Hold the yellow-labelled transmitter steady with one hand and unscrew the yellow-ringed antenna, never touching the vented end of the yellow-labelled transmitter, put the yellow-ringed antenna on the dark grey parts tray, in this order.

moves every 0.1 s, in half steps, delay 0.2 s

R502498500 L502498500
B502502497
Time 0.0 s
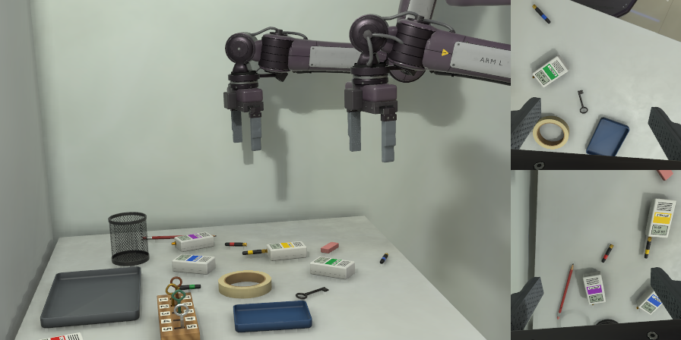C512 R492580676500600500536500407110e581535680 L550571592500600500536500407110e636537574

B508508488
B516517477
L501502492 B525525466
B532532457
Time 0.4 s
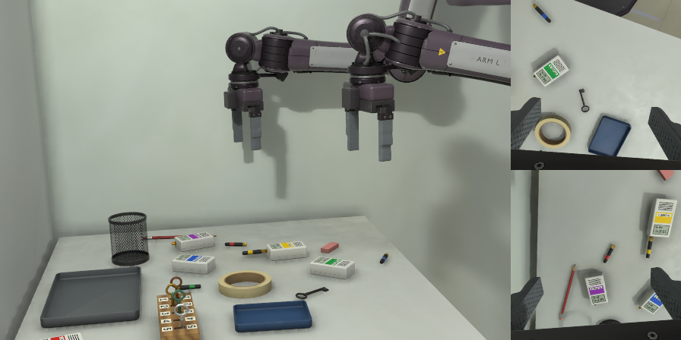C512 R492580677500600500533500406110e581535679 L548571592500600500533500406110e634537572

B538537449
B542541443
B545543439
L503498504 B546544437
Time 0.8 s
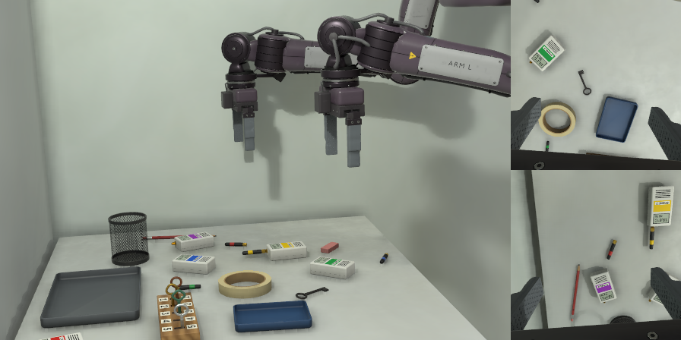C512 R490580677500600500520500402110e579535669 L534572584500600500520500402110e619537556

B546543437
B544542440
B541539445
R504498499 B536534451
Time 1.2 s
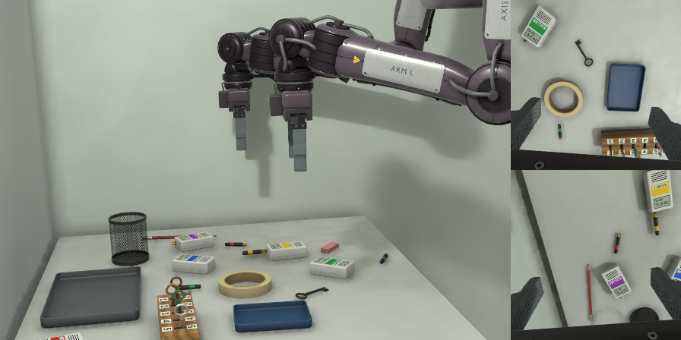C512 R488580679500600500501500400110e574535654 L513571580500600500501500400110e591537535

B529528459
B521522469
B513514481
B506506492
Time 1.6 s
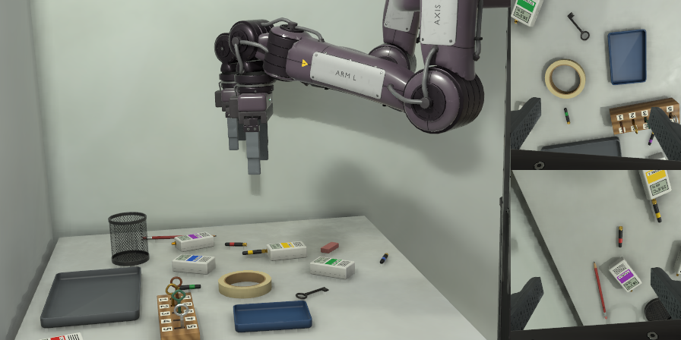C512 R487580680500600500487500401110e569535643 L497572579501600500487500401110e567537523

hold
hold
hold
hold
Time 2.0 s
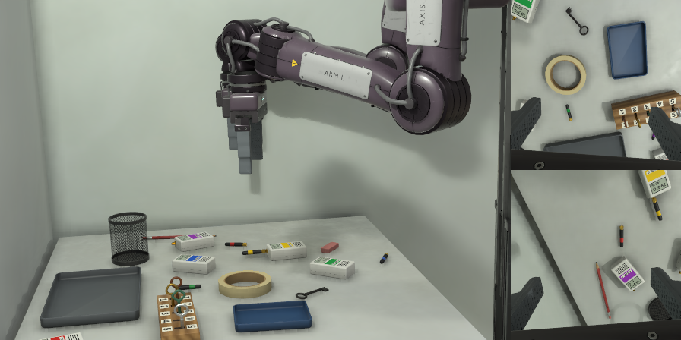C512 R487580681500600500484500401110e567535640 L496571579500600500484500401110e562537520

hold
hold
hold
hold
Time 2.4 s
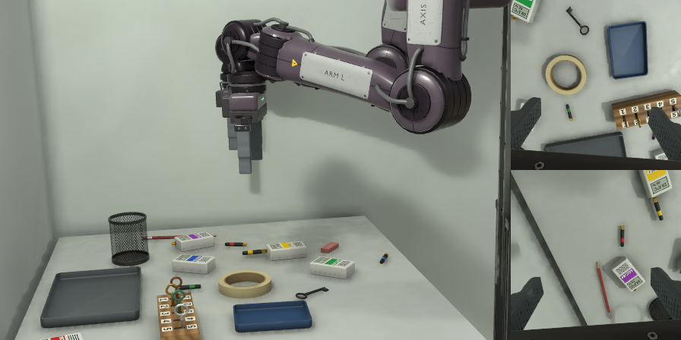C512 R487580681500600500484500401110e567535640 L495571579500600500484500401110e561537521

R507504495509498505470
R509510491518498510500
R512512488526496514500
R514514486533496518500
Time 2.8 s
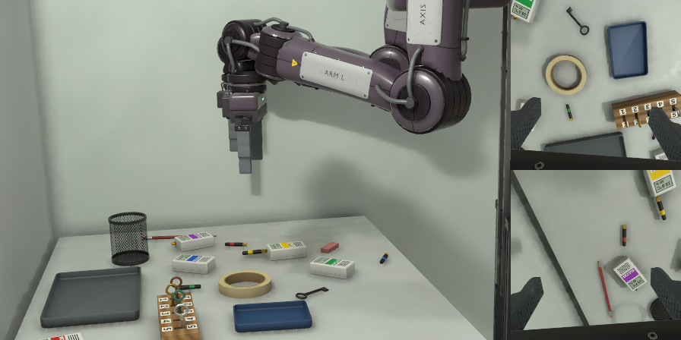C512 R488581681498600504485504401110e569535640 L495571580500600500484500401110e561537521

R516516486533496518500
R516516486533494518500
R516516484533494518500
R519520479531494518500
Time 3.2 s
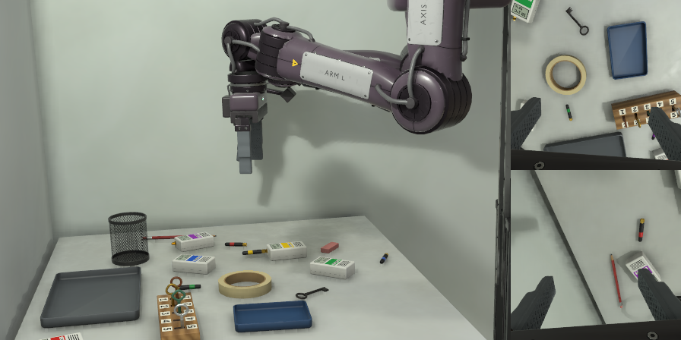C512 R490584678486595527486525404080e584535645 L496571579500600500484500401110e561537521

R531532465522490513500
R545546449507486507500
R548550439488482502500
R545548435475480495500
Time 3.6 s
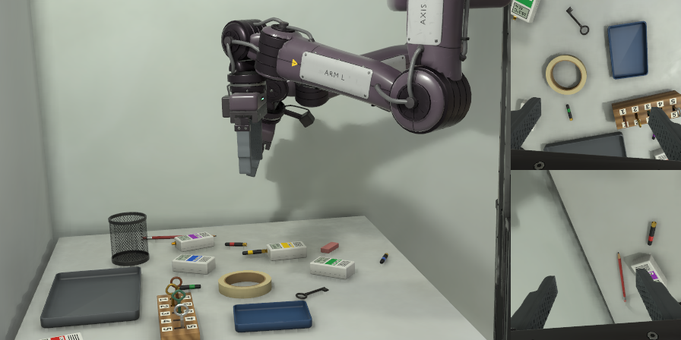C512 R496591672473586544489542410080e595528661 L495571580500600500484500401110e561537521

R548548439471480492500
R546548441469480492500
R546548441467480493500
R546548443469480492500
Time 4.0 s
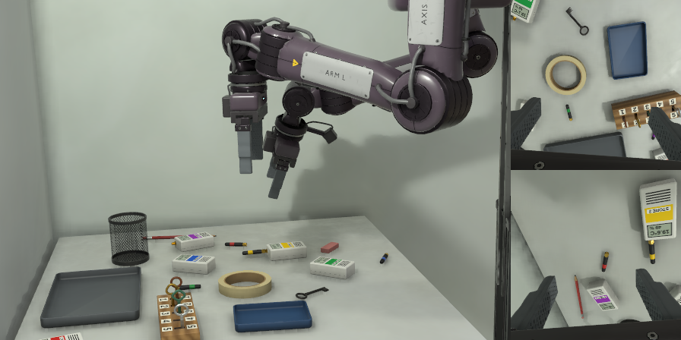C512 R506602659471593523503525403080e608530646 L496571579500600500484500401110e561537521

R541540450473484496500
R533530459479488497500
R519516475490492497500
R507504491
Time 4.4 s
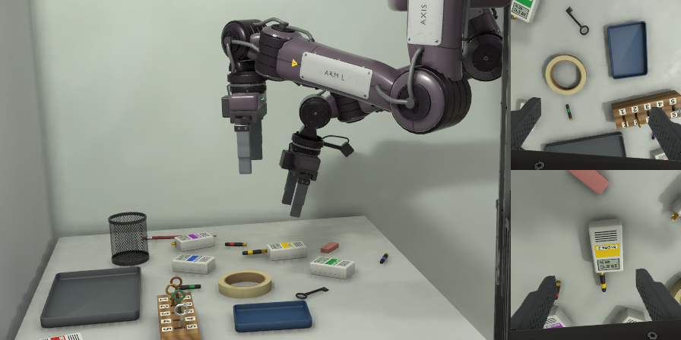C512 R515611648474596499517503401080e611530625 L495571579500600500484500401110e561537521

hold
hold
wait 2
R502496498
hold
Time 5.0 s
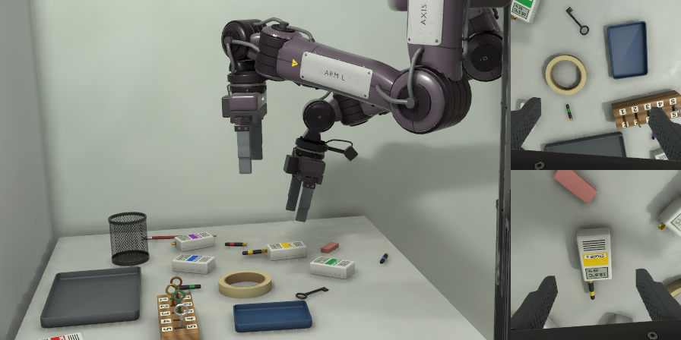C512 R517613646475597495519500402080e611530622 L495571579500600500484500401110e561537521

hold
hold
R477528495498500500500
R452556491
R446570491
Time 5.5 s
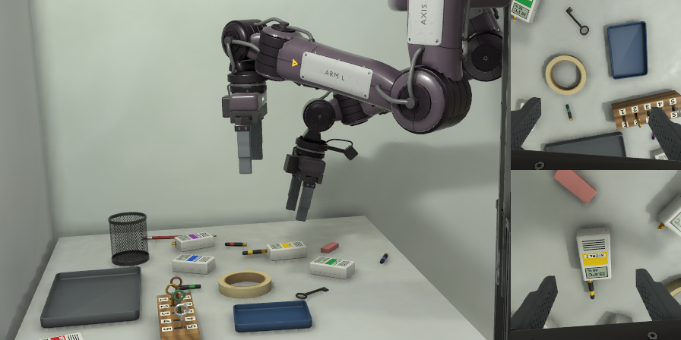C512 R517613645475597495519500402080e611530622 L495571579500600500484500401110e561537521

R456572492500500502500
R475562493
R492546497
R500524498
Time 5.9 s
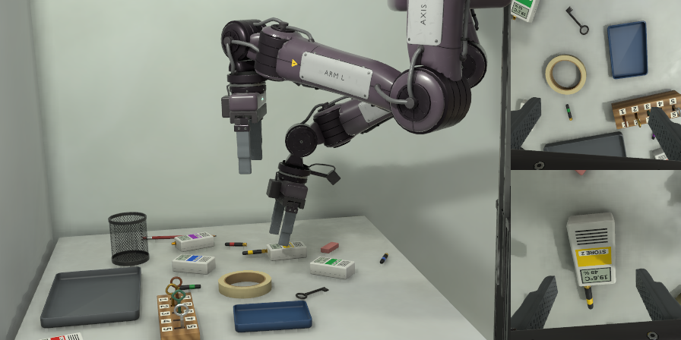C512 R506628644475597494519499402080e599535628 L495571579500600500484500401110e561537521

hold
hold
R502498500500500500460
R502498500500500500460
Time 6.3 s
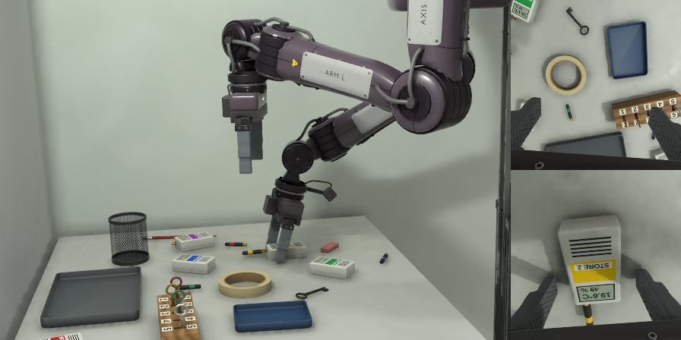C512 R505634644474596494519499402080e595535629 L496571579500600500484500401110e561537521

R502498498500500500460
hold
hold
R502498500500500500460
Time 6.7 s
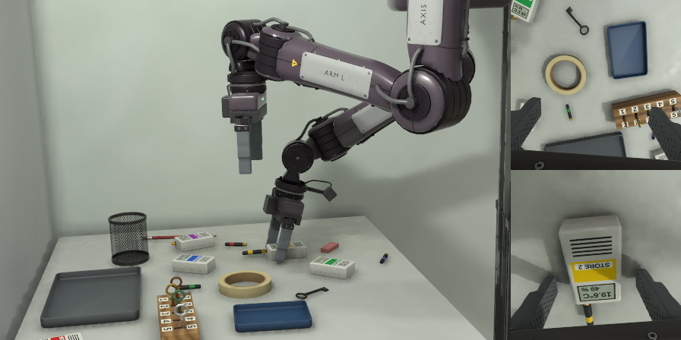C512 R505634644474596494519499402080e595535629 L495571579500600500484500401110e561537521

R502498500500500500460
R500498498500500500460
R500498498500500500490
R502498498500500500490
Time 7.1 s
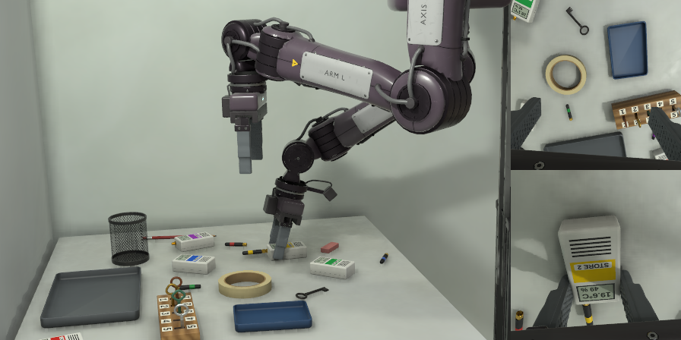C512 R505634644474596494519499402045e595535629 L495571579500600500484500401110e561537521

R502498500500500500490
hold
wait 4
R502486498 L496500501507522505460
R502474498 L493502505514546512460
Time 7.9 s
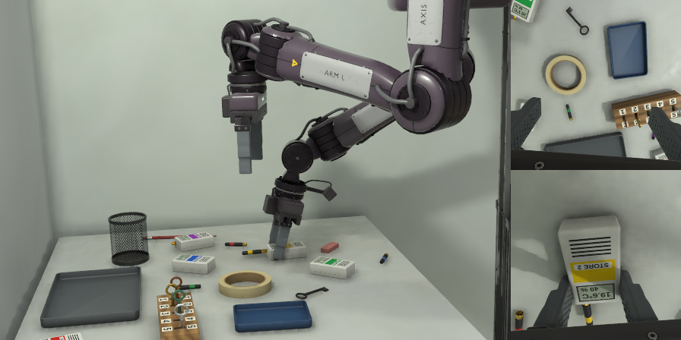C512 R505634644474596494519499402044e595535629 L495571579500600500484500401110e561537521

R502464498498494502500 L489504508518570524460e550498511
R501456496497486505500 L486506512521590533500
R499452494493480507500 L486506512520598540460
R499452494491476509500 L484506512515596546460
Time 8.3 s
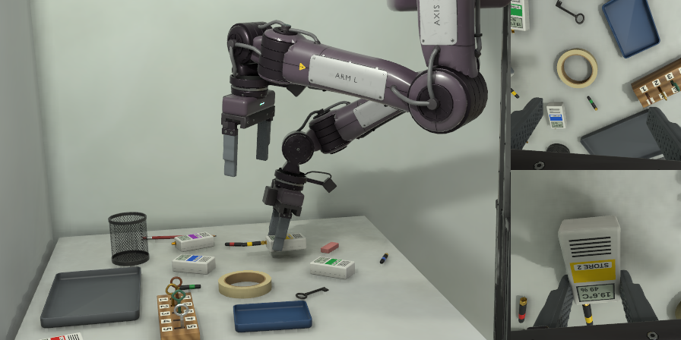C512 R505628643473596492522499403044e597535628 L493572581490599512445505417099e568537522

R499452494491474509500e496500484 L482506513509596549460
R499452494491474509500 L482504513505596550460
R497452490489474510500 L485504510501596550460e458502435
R496454488491474509500 L489506510497596549464e439498426
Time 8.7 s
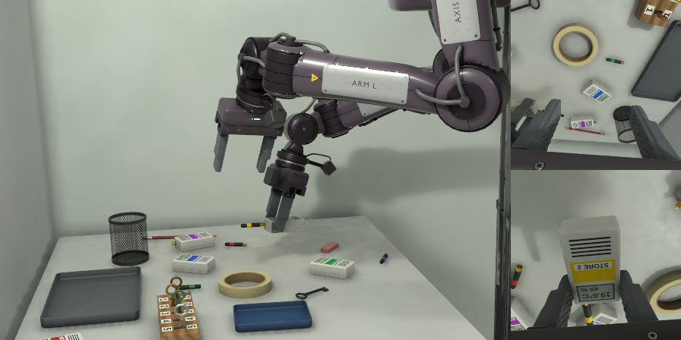C512 R504617642469593481540495408044e599535626 L489574584475590536404483476068e575536518

R494456483491474509500 L491508509494598545500
R491456479491474509500 L491506509494598545500
R488460475489476510500 L491506509497598547500e427484456
R486464470489474508500 L491506509499596549500e430482465
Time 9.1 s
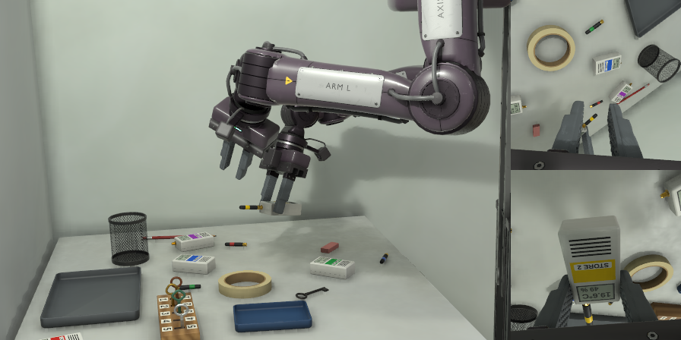C512 R503608639467589469558493419044e595535624 L486575587477582553425450545024e564535504

R481470466491474509500 L493506509501594552500e435480469
R481474464491474509500e469504525 L493506509506594556500e440480474
R480478460491474509500e475502538 L491504509510590559500e445480482
R480482460491474509500e476502544 L491504509515588563500e447478485
